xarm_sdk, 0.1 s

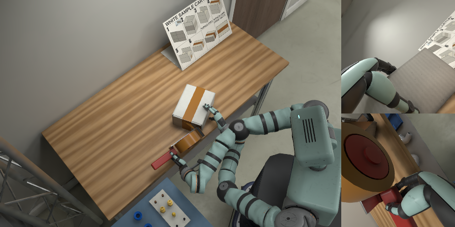R 618 59 105, 91 -40 14, 3 -27 -96, 17, tips 15 25 104, 23 56 106, 3 52 105. L 534 -234 65, 81 -38 -45, -40 19 -89, 78, tips 13 6 105, 17 -85 105, 3 -85 105. Base. Camera 387 535 1419, 21 -45 -87, -93 -36 -4
right.set_servo_cartesian([617.5, 58.9, 105.2, -81.4, -13.5, -115.7])
right.set_gripper_position(178)
right.move_thumb(15.1, 24.7, 104.2)
right.move_index(22.7, 56.0, 106.0)
right.move_middle(3.3, 52.3, 105.3)
left.set_servo_cartesian([533.8, -233.5, 65.2, -116.5, 0.1, -115.4])
left.set_gripper_position(823)
left.move_thumb(12.8, 6.0, 104.6)
left.move_index(17.1, -84.6, 105.3)
left.move_middle(3.0, -84.7, 105.3)
base.move(0.0, 0.0, 0.0)

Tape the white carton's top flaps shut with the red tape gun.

right.set_servo_cartesian([619.6, 56.3, 109.0, -81.8, -13.6, -115.6])
right.set_gripper_position(19)
right.move_thumb(10.5, 49.5, 94.2)
right.move_index(17.2, 35.3, 98.6)
right.move_middle(3.5, 48.1, 103.3)
left.set_servo_cartesian([535.6, -232.1, 57.8, -117.6, -0.2, -115.1])
left.set_gripper_position(670)
left.move_thumb(12.8, 6.0, 104.0)
left.move_index(16.4, -67.6, 107.4)
left.move_middle(3.3, -70.6, 105.9)
base.move(0.0, 0.1, 0.0)
